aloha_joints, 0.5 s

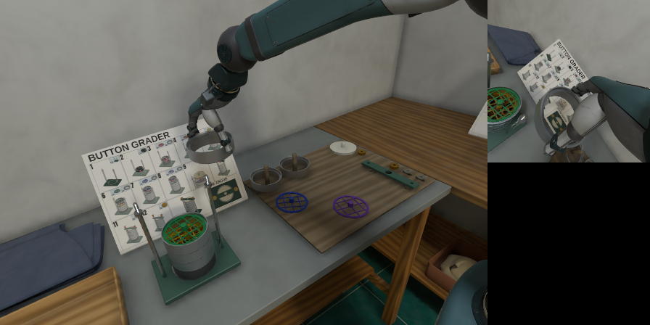R joints -2 17 92 34 0, 654 36 304, 0 0 -100, 100 4 0, 96, tips 15 -15 122, 22 110 123, 4 106 125. Torso joints 592. Base. Camera 177 376 586, 63 -58 -51, -72 -68 -11
[-0.036, 0.290, 1.607, 0.597, -0.003, 1.00, 0.015, -0.015, 0.122, 0.022, 0.110, 0.123, 0.004, 0.106, 0.125, 0.592, 0.000, 0.000, 0.000]

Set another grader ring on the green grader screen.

[-0.231, 0.325, 1.563, 0.608, -0.005, 0.96, 0.013, 0.000, 0.124, 0.020, 0.093, 0.127, 0.005, 0.092, 0.126, 0.592, 0.000, 0.000, 0.000]
